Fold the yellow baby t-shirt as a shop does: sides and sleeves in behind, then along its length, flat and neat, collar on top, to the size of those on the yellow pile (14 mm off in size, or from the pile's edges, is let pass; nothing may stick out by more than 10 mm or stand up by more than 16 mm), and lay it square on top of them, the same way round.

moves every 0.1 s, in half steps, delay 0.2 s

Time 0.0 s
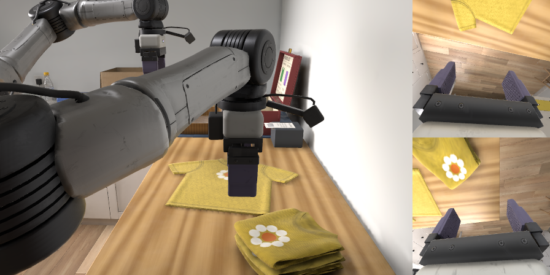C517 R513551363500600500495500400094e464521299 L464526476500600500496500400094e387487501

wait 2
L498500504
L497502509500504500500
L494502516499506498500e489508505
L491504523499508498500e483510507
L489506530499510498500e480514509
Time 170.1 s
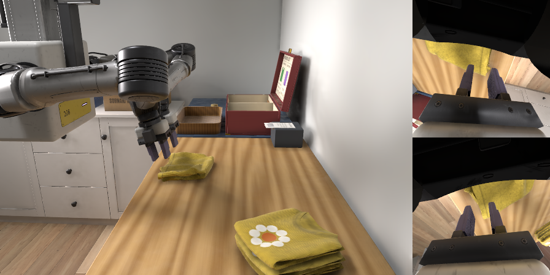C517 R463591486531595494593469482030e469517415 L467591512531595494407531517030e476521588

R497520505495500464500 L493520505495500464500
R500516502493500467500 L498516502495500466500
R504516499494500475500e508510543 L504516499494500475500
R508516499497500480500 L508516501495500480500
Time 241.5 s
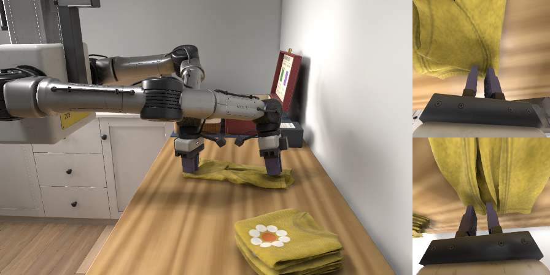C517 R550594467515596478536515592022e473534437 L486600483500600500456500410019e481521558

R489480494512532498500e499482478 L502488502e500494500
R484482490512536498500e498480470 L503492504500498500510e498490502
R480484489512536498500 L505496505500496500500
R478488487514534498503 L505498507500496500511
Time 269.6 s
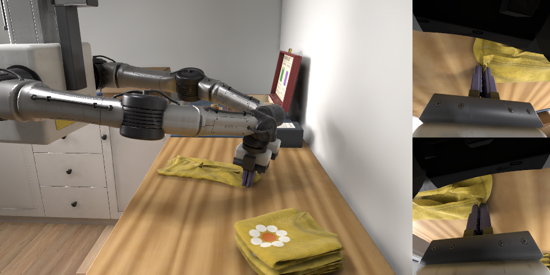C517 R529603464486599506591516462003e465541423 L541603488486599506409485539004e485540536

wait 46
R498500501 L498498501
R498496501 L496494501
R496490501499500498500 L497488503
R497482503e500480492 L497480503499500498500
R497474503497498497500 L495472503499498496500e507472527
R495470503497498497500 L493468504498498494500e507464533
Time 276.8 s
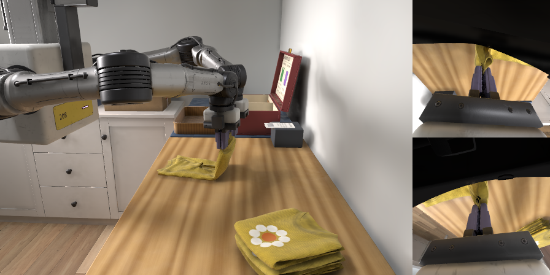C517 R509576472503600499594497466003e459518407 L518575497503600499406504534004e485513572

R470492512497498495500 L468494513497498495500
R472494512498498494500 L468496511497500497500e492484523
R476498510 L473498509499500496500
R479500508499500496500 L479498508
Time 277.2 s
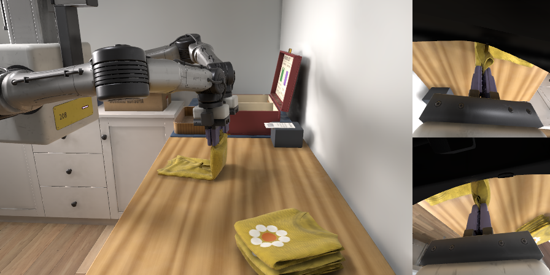C517 R503575474508600497594492467003e458515406 L512573500508600497406508532004e483510578

R486500504 L485500506499498498500
R492498502 L491498504
hold
L500500500
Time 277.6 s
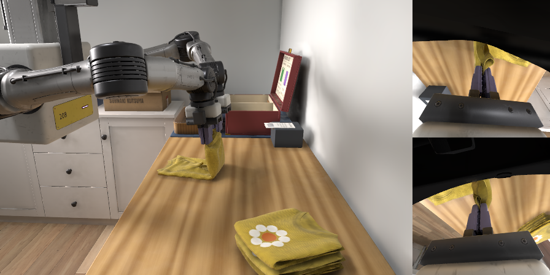C517 R499575476510599497594490468003e458514406 L507573501510599497406510532004e482509580

R500500500
hold
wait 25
R498500501499498498500 L496500501
R494500502 L494500502499500498500
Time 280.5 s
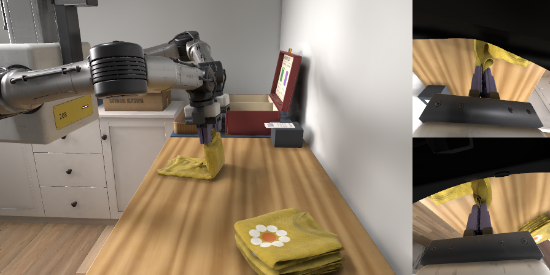C517 R499575476510599497594490468003e458514406 L507573501510599497406510532004e482509580

R488500503499500496500 L489500505499500496500
R483502507499500496500 L484502508499500496500
R477504508497500495500e499490502 L478504510498500494500
R475504509497500495500e499488504 L474504511498500494500
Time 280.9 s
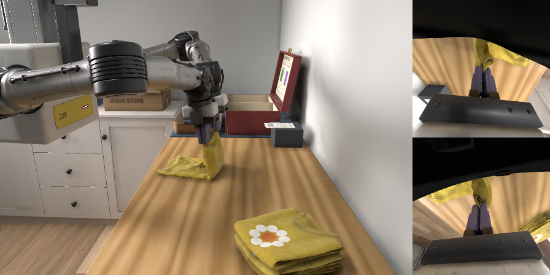C517 R497575477512599496594488468003e458514405 L505573502512599496406512532004e482508582

R471504510498498492500e499490504 L472506512497498495500
R471506510498498492500e499492502 L470508510496498493495
R471510510498500492500 L470510512498498492500
R471510510498500494500 L470510512498500492500
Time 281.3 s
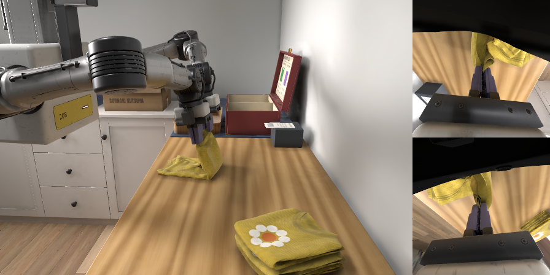C517 R491576479517598495593482469003e458512406 L499574505517598494406518531004e480508586

R471510510498498492500 L472510512498500494500
R473510509496498493500 L471512510498500494500
R473512507496500493500 L471514510498498492500
R473514507498500492500 L471516510498498492500e498498507
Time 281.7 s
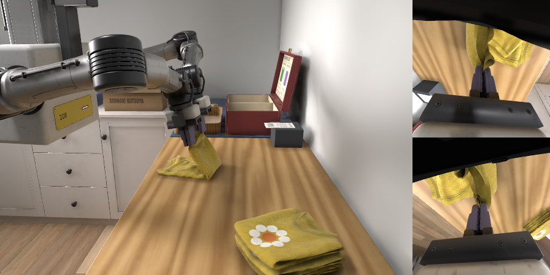C517 R485578481522597493593477470003e458511407 L493576507521597493407523530003e479508589

R473516507498500494500 L473516509498500492500
R475516507498500494500 L475516509498500492500
R477518506498500494500 L476520510497500495500
R477520508498500492500 L475522509497500495500
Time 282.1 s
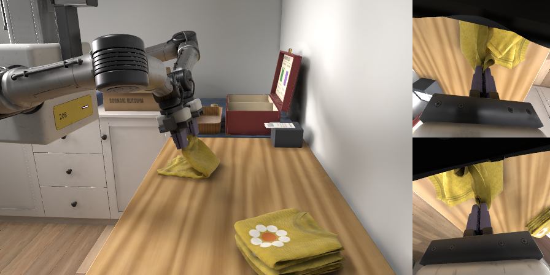C517 R480581482527596492591472471003e459512409 L488580509527596492409528529003e479509590

R477522508496500493500 L477524508498500494500
R479524506497500495500 L479524508498500492500
R481526505498500494500 L481526507498500494500
R483526505 L481526505499500496500
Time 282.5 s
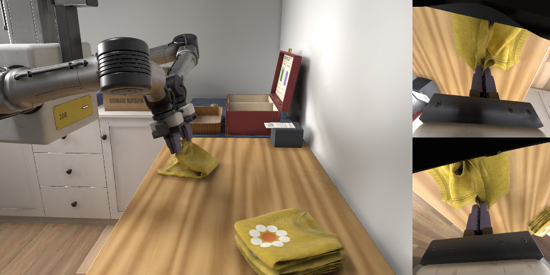C517 R475586483531594490590467471003e460514412 L483585511531594490410533529003e479512591

R483526507499500496500 L483526505499500496500
R485526504499500496500 L485528506499500496500
R486528504499500496500e506512515 L487530506499500496500
R488528503 L486530504
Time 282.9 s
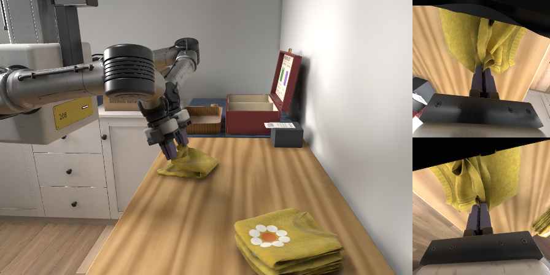C517 R472591485534593489589464471003e462517414 L479590512534593489411536529003e480517591

R490524503498500499500 L490526503499500498500
R494518502499500498500 L494520502
R496514501499500498500 L496514501499500498500
R498510501 L498508501e501502498
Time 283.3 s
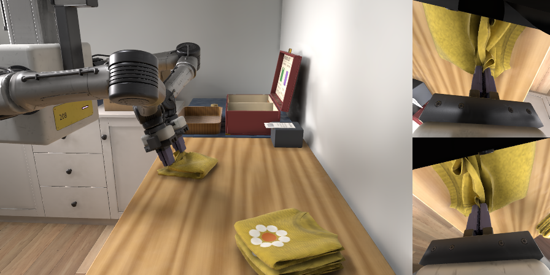C517 R470596485535593489588463472003e463520416 L477596512535593489412537529003e481521590

Le501494496
hold
L500500500
hold
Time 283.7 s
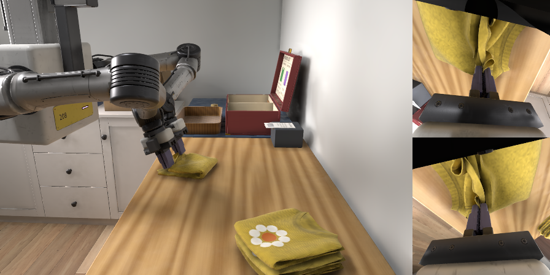C517 R469597485536593488588463472003e463521417 L477597513536593488412537529003e481521590

hold
R500500500
R498502501 L500504500
R496506501 L498508501
R494510502 L496512501
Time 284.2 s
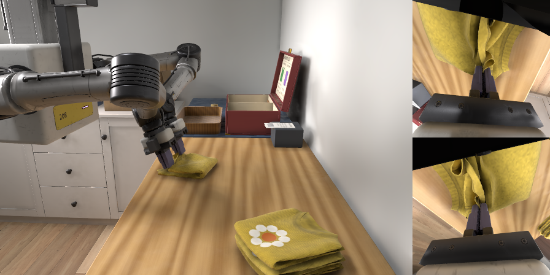C517 R469597485536593488588463472003e463521417 L477597513536593488412537529003e481521590

R494512502 L495512503
R494512502 L497512503
R496508501 L496508501
R496506501500500500513 L498506501500500500513
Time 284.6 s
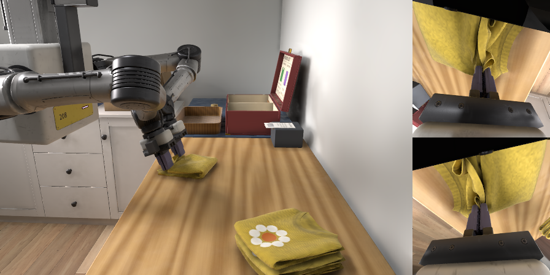C517 R468600486536593488588463472003e463523418 L476599513536593488412537529003e482523589

R496502501501500504500 L496502501501500504500
R492500502502500508500 L494500502502500508500
R492498502503500512500 L494498502503500510500
R494498502505500511500 L494498502503500512500
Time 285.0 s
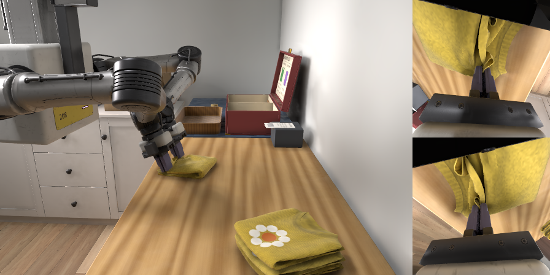C517 R467600486534593489589464471008e463523417 L475600513534593489411535529003e482523589

R497498503504500509500 L494498502503500510500
R494500502502500506500 L494500502503500505500
R490502503502500506500 L491500504503500505500
R486502504502500508500 L487500506502500508500
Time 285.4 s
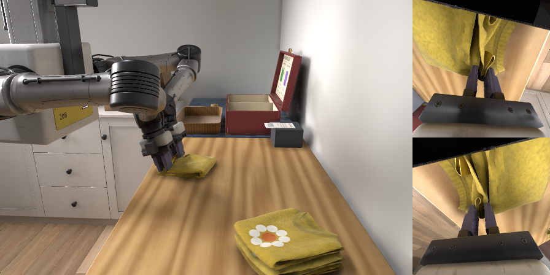C517 R466600486527596492591471471016e463524416 L474600513527596491409529530016e482522589

R487500506503500510500 L485500506503500510500
R485500506503500512500 L483500505503500512500
R485498506504500514500 L485498504504500514500
R485494504506500513500 L485496504504500514500
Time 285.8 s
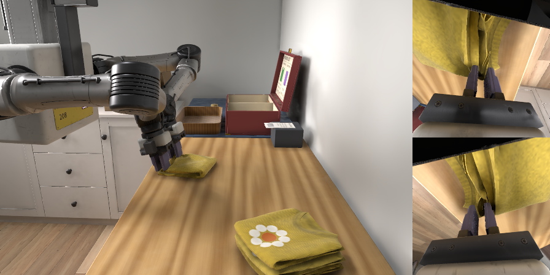C517 R463600487522597493593477470016e463525415 L471600515522597493407523530016e481522590

R486486504506500513500 L488486503506500513500
R490478503503500512500 L492478502505500511500
R498474501503500510500 L500474500503500510500
R506474498503500510500 L504474501503500510500
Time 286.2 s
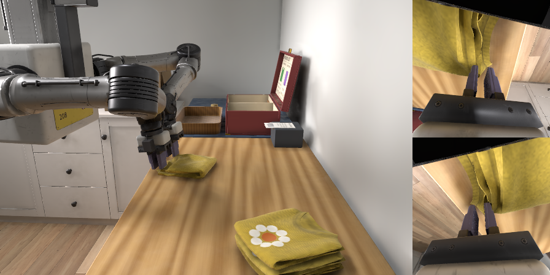C517 R460598488512599496594487470016e462525413 L468598515512599496406513531016e481520590

R510476497502500508500e495482489 L510476497502500508500
R514478496502500506500 L515476494502500506500
R517480493502500506500 L517480493502500506500
R519480493 L517480495502500506500
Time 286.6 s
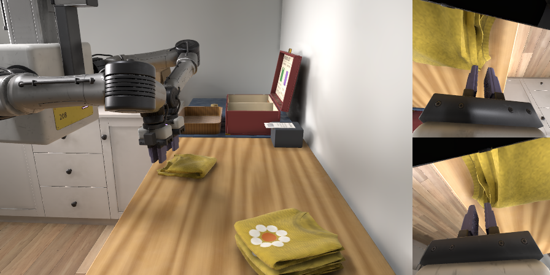C517 R461593488506600498595493470016e461522411 L469593515506600498405507531016e480516591

R521482492503500503500 L519482493502500506500e498482494
R521484494503500505497 L521484492501500504497
R523490494502500506500 L523490492501500504500
R525492491501500504500 L525492493501500504500
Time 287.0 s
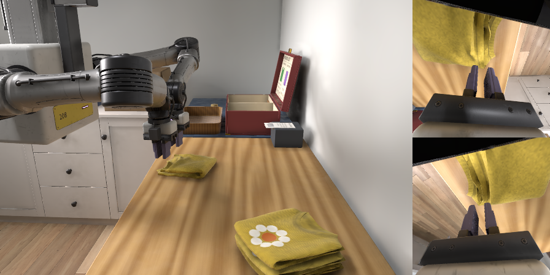C517 R466589487503600499595497470016e460520408 L473589514502600499405503531016e480513590

R527496491 L527496493503500503500
R527498491501500502500 L527500491
R527500491 L527502491
R527500491 L527500493
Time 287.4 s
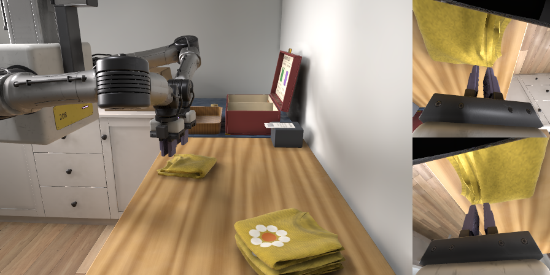C517 R471588485500600500595500470013e459521406 L479587512500600500405500531013e480513588

R527502493 L527500493
R527502493 L527500491
R527500491 L527500491
R527500491 L527500491
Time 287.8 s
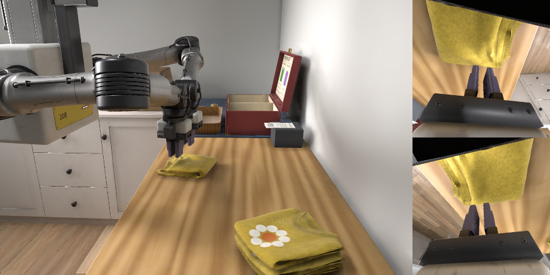C517 R477588483500600500595501470013e459522406 L484588510500600500405500531013e481514587

R527500491e501496502 L527500491
R527500491 L527500491
R527500491 L527500491
R525500491 L525500493
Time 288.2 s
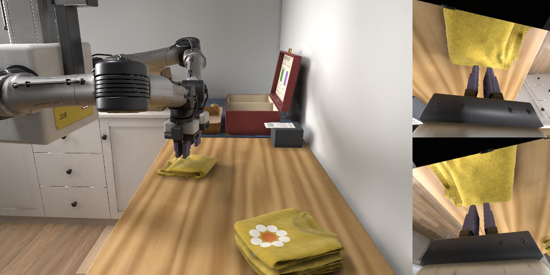C517 R482588481500600500595501470013e459521405 L490588508500600500405500531013e482514585

R521500494 L521500494
R517500495 L517500495
R512500497 L512500497
L505500497
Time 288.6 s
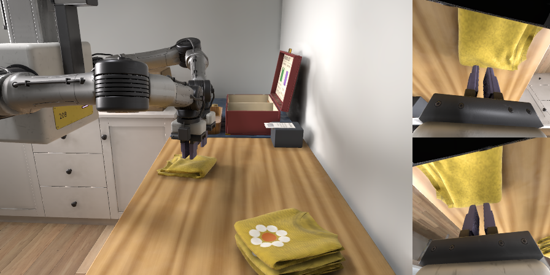C517 R487588480500600500595501470013e459522405 L495588507500600500405500531013e483515583

R502500499
hold
hold
hold
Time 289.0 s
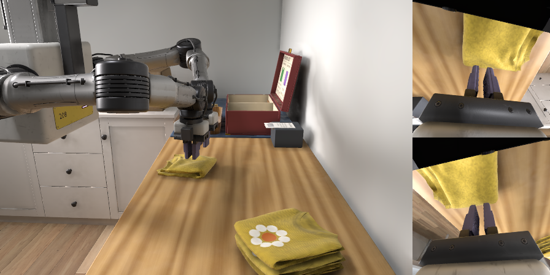C517 R488588479500600500595500470013e459522405 L496588506500600500405500531013e483515583

R502502499 L502500499
R504502499 L504502499
R506506500 L508506498
R510508499 L511510495
R512512499 L513512493e503502489
R514514498 L514514492e503504489
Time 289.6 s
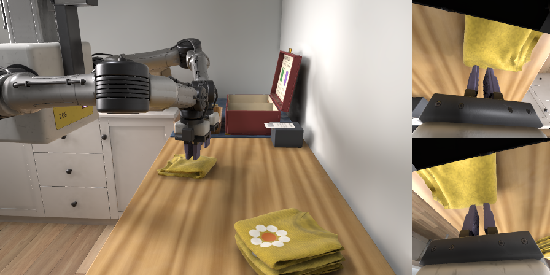C517 R489589479500600500595500470013e459523406 L497588506500600500405500531013e483516582

R516516500 L517516493e504510491
R516518500 L517518493e505508486
R512520499 L514518492e505508486
R510522497 L511522493
